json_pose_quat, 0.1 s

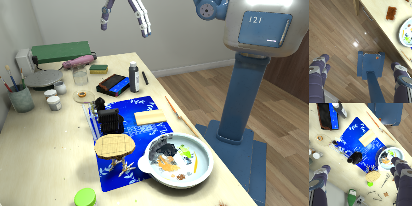R 520 -385 363, 0 0 -100, -1 100 0, 126, tips 0 -75 146, 12 73 147, -12 73 147. L 547 225 361, 0 0 -100, 0 -100 0, 126, tips 0 75 145, 12 -74 147, -12 -74 147. Camera 1050 -40 521, -75 -35 -56, -42 91 1
{"right": {"position": [0.520, -0.385, 0.363], "rotation": [0.001, -0.005, 1.000, -0.001], "gripper": 0.126, "thumb": [0.000, -0.075, 0.146], "index": [0.012, 0.073, 0.147], "middle": [-0.012, 0.073, 0.147]}, "left": {"position": [0.547, 0.225, 0.361], "rotation": [0.000, 1.000, 0.000, -0.001], "gripper": 0.126, "thumb": [0.000, 0.075, 0.145], "index": [0.012, -0.074, 0.147], "middle": [-0.012, -0.074, 0.147]}}

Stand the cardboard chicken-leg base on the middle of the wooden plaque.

{"right": {"position": [0.527, -0.382, 0.357], "rotation": [0.005, 0.011, 1.000, -0.003], "gripper": 0.122, "thumb": [0.000, -0.070, 0.146], "index": [0.012, 0.069, 0.147], "middle": [-0.012, 0.069, 0.147]}, "left": {"position": [0.547, 0.225, 0.362]}}
